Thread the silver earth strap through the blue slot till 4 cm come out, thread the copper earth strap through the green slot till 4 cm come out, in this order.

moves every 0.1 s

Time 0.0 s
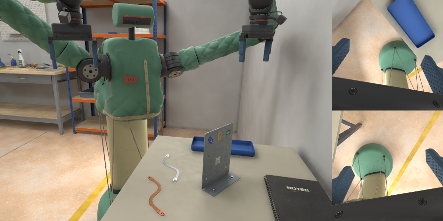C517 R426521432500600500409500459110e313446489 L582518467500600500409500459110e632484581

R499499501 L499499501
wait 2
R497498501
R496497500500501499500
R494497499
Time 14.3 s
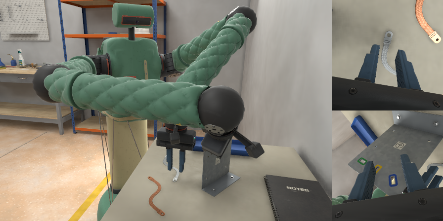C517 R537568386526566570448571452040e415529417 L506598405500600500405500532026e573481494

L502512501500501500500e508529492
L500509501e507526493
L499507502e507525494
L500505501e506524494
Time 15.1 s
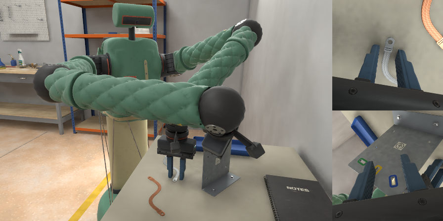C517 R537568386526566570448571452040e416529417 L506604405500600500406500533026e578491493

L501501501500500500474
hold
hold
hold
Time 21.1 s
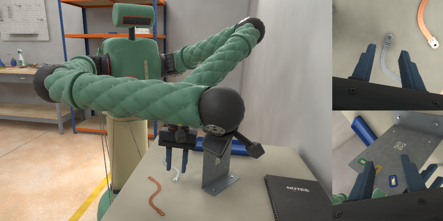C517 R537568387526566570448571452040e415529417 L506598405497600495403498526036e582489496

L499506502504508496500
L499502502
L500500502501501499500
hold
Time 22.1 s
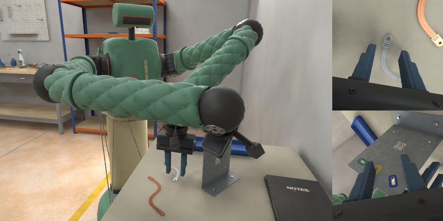C517 R537568387526566570448571452040e415529417 L506600405500600500405500532036e580491494

hold
hold
L501502501500500500489e497508495
L502506502500500500486
L502506502
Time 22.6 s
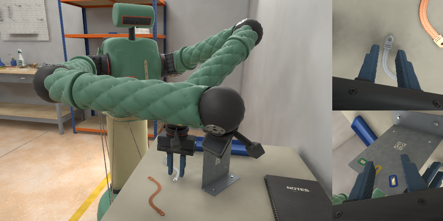C517 R537568387526566570448571452040e415529417 L506602405500600500405500532022e579490493

L501505502
L501502501
L500502501
L500501501
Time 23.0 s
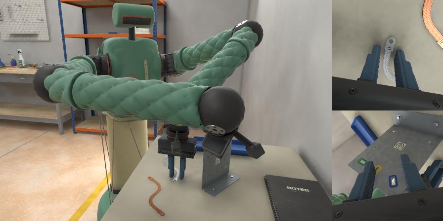C517 R537568387526566570448571452040e415529417 L507604405500600500405500532022e579492493

L500501502
hold
hold
L500500501500500500486
hold
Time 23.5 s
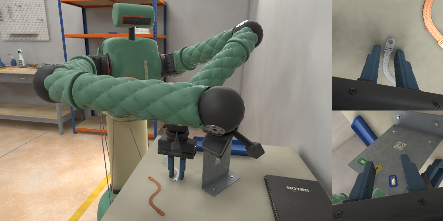C517 R537568387526566570448571452040e415529417 L507604405500600500405500532022e579492493

hold
hold
hold
L500500501500501500496
hold
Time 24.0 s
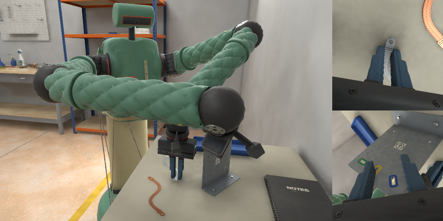C517 R537568387526566570448571452040e415529417 L507604405500600500406500533011e579492493

hold
L500498501
L500494501
L500489502
L501485502
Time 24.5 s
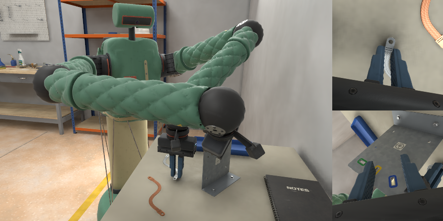C517 R537568386526566570448571452040e415529417 L507602405500600500406500533011e580491493

L501483502
L500483501
L500489501
hold
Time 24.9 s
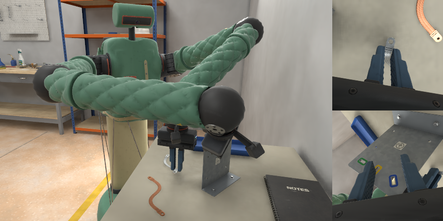C517 R537568387526566570448571452040e415529417 L507597405500600500406500533011e580489495

hold
hold
L500488501499498500500e498501498
L500478501498496501500e500495502
L501471502495492504500e508493509
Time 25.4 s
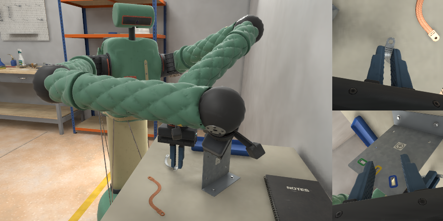C517 R537568386526566570448571452040e415529417 L507593405500600499405500530011e580486496

L502469503493486508500e516494515
L503469504490480512500e523494521
L505472504488476514500e526495524
L505474504488474515500e525495525
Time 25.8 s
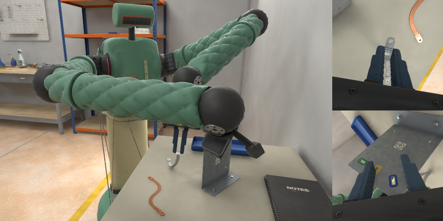C517 R537568387526566570448571452040e415529417 L508581406487598484401488505011e589479507

L506475503488474516500e522494524
L507478502489474517500
L508481501490476518500
L510486499491476521500
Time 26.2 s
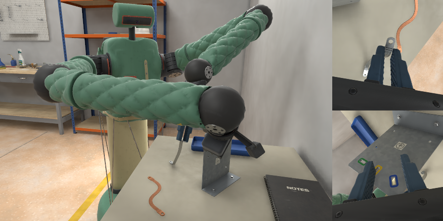C517 R537568387526566570448571452040e415529417 L510573406476590464409467476011e598474519

L512489498492478522500e520508518
L513491498492479522500e520512516
L511491498493481520500e524524513
L510494497495486514500e520527507
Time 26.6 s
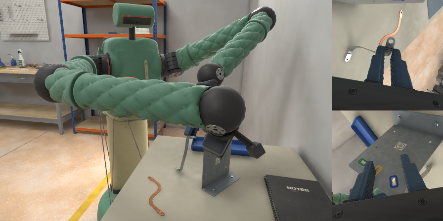C517 R537568387526566570448571452040e415529417 L516569405464574443438436455011e607476528

L509497495497491509500e512522501
L508497492498496505500e505514497
L509498491499498502500
L508499491
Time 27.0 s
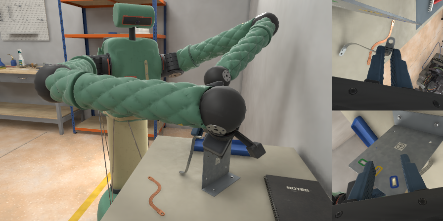C517 R538568387526566570448571452040e416529417 L521568401463569438448429453011e611480530

L507499492
L504498495
hold
hold
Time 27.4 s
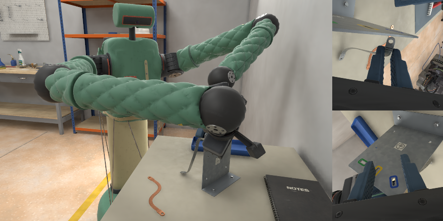C517 R538568387526566570448571452040e415529417 L523568399463569438448429452011e611481530

hold
hold
hold
L497499501
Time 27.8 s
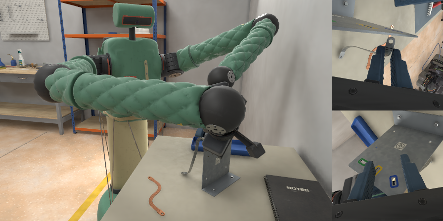C517 R537568387526566570448571452040e415529417 L523568399463569438448429453011e611481530

hold
L497499501
hold
hold
